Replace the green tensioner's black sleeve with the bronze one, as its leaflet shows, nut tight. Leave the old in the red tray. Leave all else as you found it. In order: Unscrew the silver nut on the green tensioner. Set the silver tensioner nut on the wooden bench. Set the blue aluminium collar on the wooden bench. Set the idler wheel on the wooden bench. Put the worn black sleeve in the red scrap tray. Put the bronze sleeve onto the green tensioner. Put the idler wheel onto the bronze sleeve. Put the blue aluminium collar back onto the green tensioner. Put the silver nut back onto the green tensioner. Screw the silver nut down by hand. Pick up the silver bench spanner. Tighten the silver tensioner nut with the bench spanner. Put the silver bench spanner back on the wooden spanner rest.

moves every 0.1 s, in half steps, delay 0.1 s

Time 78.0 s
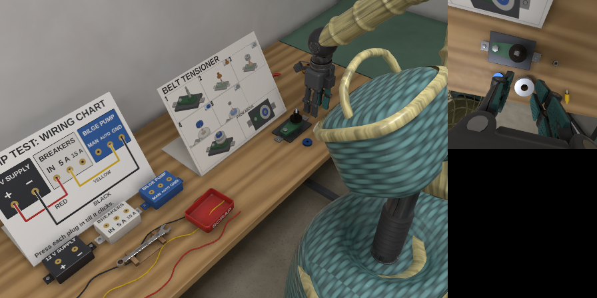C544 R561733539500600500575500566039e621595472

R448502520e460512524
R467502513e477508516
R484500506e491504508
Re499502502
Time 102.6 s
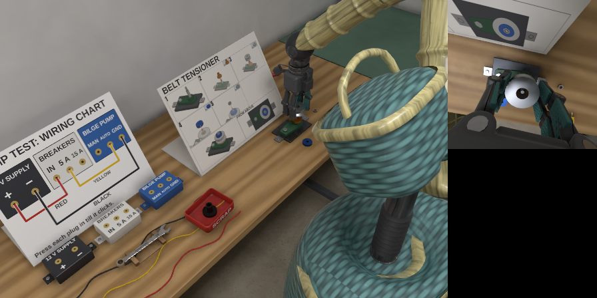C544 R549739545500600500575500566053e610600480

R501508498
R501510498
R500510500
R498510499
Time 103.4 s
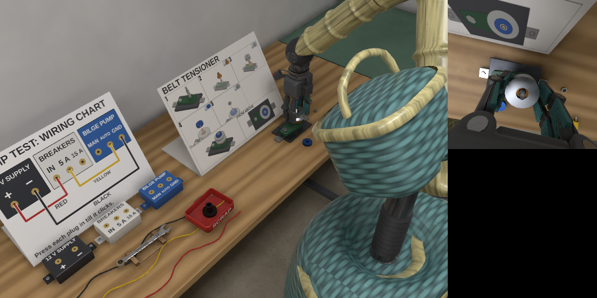C544 R549744545500600500575500566053e608602482

R498508499500500500519
hold
R501502498
hold
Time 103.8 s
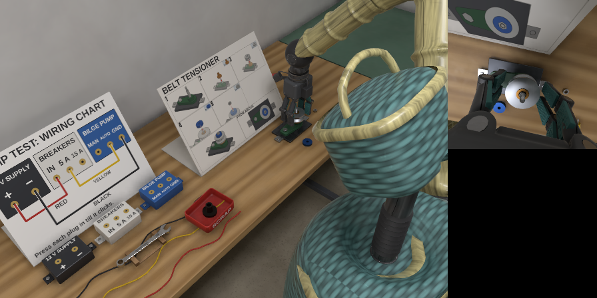C544 R549745545500600500575500566072e607603483

hold
hold
R498480499e516496494
R498460499e523488486
R501436496e525476472
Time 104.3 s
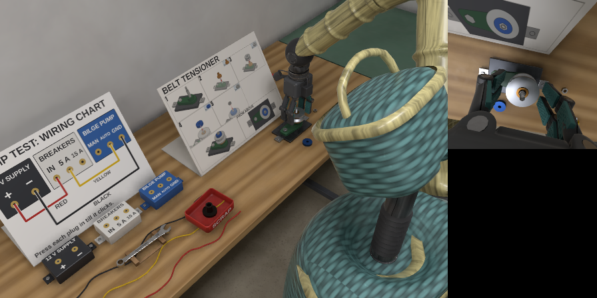C544 R549743545500600500575500566072e609602482

R503426488500500500478
R513448456
R525482422
R530512411
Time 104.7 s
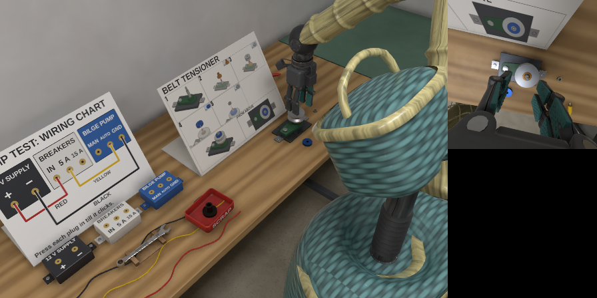C544 R551731538500600500576500566050e614596474

R526532418
R517556442e494500500
R509568469e482516524
R505560489e476518531
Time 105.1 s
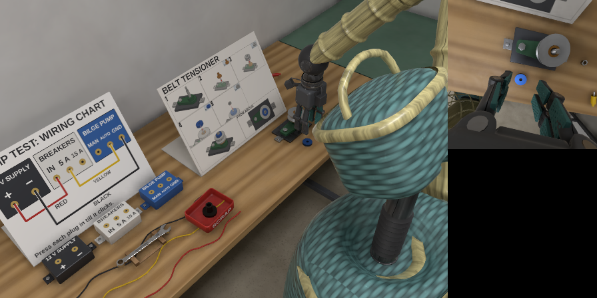C544 R556740523500600501575500566050e615592468

R501542496e481514523
R499518498e490508512
Re497504503
hold
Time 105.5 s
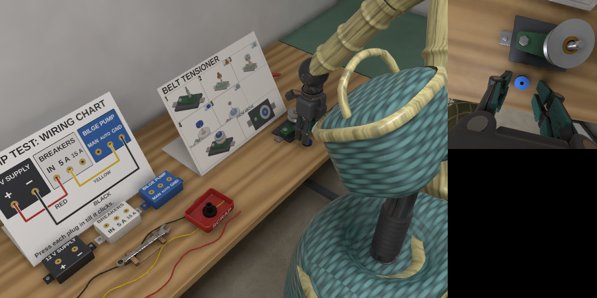C544 R556748523500600500575500566050e611595473

hold
R498516499
R499532498
R499534498
R500524500
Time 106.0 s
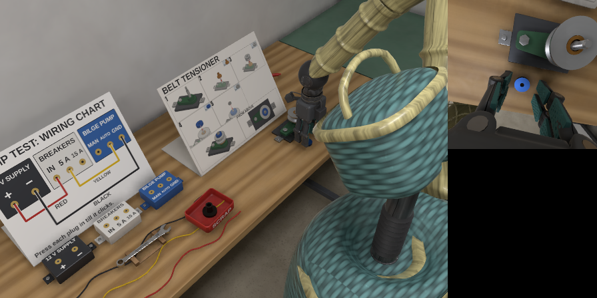C544 R556751523500600500575500566050e609596475

R501512498
hold
hold
R500498500500500500460
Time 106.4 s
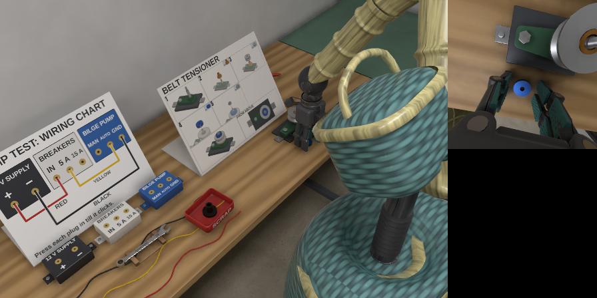C544 R556755522500600500575500566050e607597477

R500498500500500500460
R498500499500500500460
R498500499500500500473
hold
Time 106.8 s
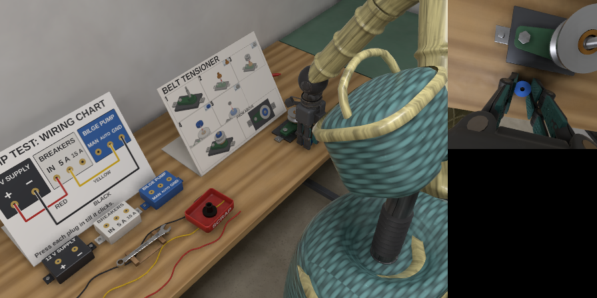C544 R556754523500600500575500566027e607597477

hold
R500484500
R500466500
R501442498
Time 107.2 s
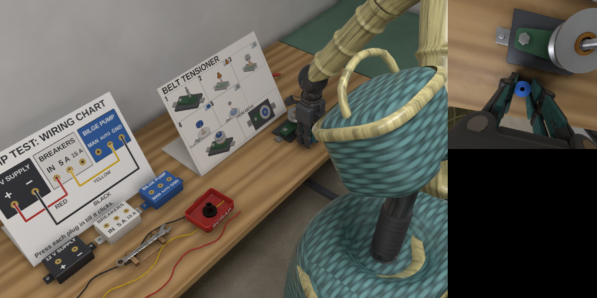C544 R556752523500600500575500566027e607597476

R498428499
R495422511
R490428526e538490478
R482446555e524508505
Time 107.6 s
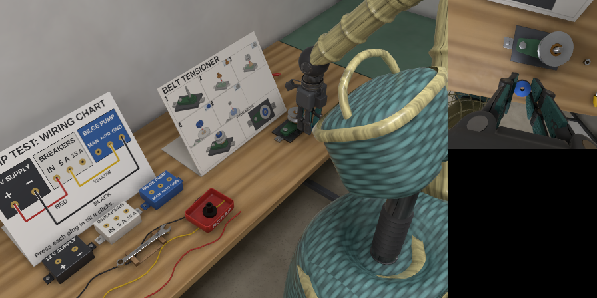C544 R555737524500600500575500566027e614591469

R475466576e500520527
R471484583
R474496574
R481508549
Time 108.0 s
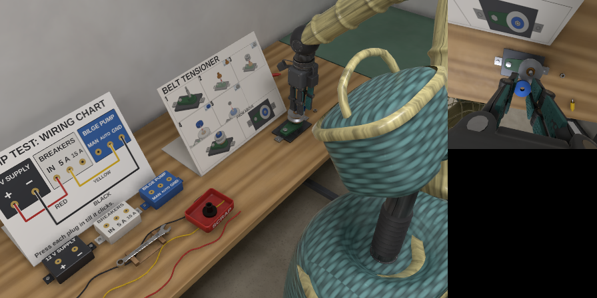C544 R550731540500600499575500566027e615595473

R491516522
R498514506
hold
hold
